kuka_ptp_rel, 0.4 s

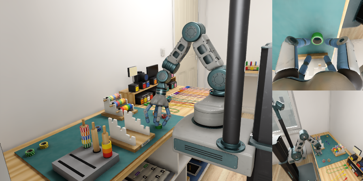R joints 90 -93 24 129 -21 23 -116, 369 -34 836, 4 34 -94, -62 74 24, 71, tips 0 -45 158, 44 0 158, 0 45 157, -45 0 157. Torso joints 578. Base. Camera -181 799 1294, 61 -75 -26, -78 -62 -7

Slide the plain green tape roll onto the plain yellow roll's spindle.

PTP_REL {A1 -0.47, A2 0.42, A3 2.42, A4 -0.13, A5 0.18, A6 -1.98, A7 -0.85}
GRIP(70.6)
